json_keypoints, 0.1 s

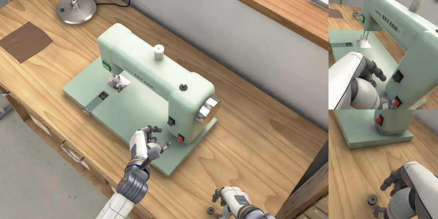R 381 -204 39, 0 34 -94, 100 -1 0, 18, tips 15 24 125, 15 70 126, 6 43 74, -10 40 66, -21 39 60. L 567 -59 161, 43 -70 -57, -85 -53 0, 18, tips 15 -24 124, 15 -70 126, 6 -43 75, -10 -40 66, -21 -39 59. Camera 122 -25 1101, 49 -4 -87, -8 -100 0
{"right": {"points": [381.0, -244.8, 152.2, 361.9, -203.3, 39.6, 400.2, -203.8, 39.4], "thumb": [15.2, 23.6, 124.6], "index": [15.3, 70.4, 125.8], "middle": [5.9, 43.4, 74.3], "ring": [-9.7, 40.4, 66.1], "little": [-21.4, 39.0, 59.6]}, "left": {"points": [515.3, 25.0, 229.5, 550.8, -68.6, 160.7, 583.4, -48.4, 160.8], "thumb": [15.1, -23.5, 124.3], "index": [15.3, -70.3, 125.7], "middle": [6.4, -43.5, 74.6], "ring": [-9.7, -40.3, 65.7], "little": [-20.7, -38.7, 59.4]}}

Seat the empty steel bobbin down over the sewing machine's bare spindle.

{"right": {"points": [382.1, -236.2, 131.5, 363.4, -194.9, 18.8, 401.3, -195.4, 18.7], "thumb": [15.4, 23.7, 125.0], "index": [15.0, 70.7, 125.8], "middle": [6.3, 43.3, 74.2], "ring": [-9.8, 40.5, 65.3], "little": [-21.0, 39.0, 59.0]}, "left": {"points": [515.2, 25.1, 229.5, 550.7, -68.6, 160.7, 583.4, -48.5, 160.9], "thumb": [15.3, -23.4, 124.3], "index": [14.7, -70.6, 125.1], "middle": [7.0, -43.5, 74.0], "ring": [-9.7, -40.4, 65.4], "little": [-20.4, -38.7, 59.6]}}
